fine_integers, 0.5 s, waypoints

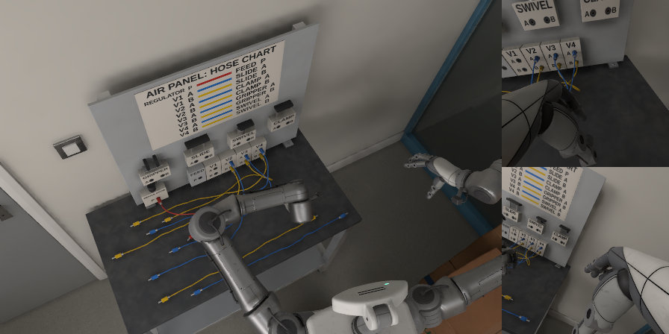R 455 -299 396, 16 24 -96, 94 27 22, 104, tips 9 -10 133, 25 112 135, 6 113 135, -11 113 131. L 573 39 107, 10 -42 -90, -85 -50 14, 12, tips 16 -31 122, 18 -71 123, 7 -47 80, -11 -44 71. Base. Camera -90 383 1598, 49 -11 -87, -17 -98 2
45525,-29869,39628,-18355,-24892,-4591,10370,876,-998,13307,2485,11226,13491,648,11269,13534,-1135,11310,13134,57260,3944,10683,24292,-13447,4331,1228,1635,-3050,12243,1805,-7138,12328,715,-4659,8044,-1099,-4362,7092,0,0,0

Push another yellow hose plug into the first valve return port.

45532,-29855,39631,-18357,-24894,-4595,10370,876,-993,13308,2491,11222,13493,655,11266,13535,-1140,11305,13136,53390,608,5196,22823,-17593,3812,1214,1623,-3070,12242,1783,-7189,12329,714,-4664,8060,-1102,-4362,7065,0,3,0
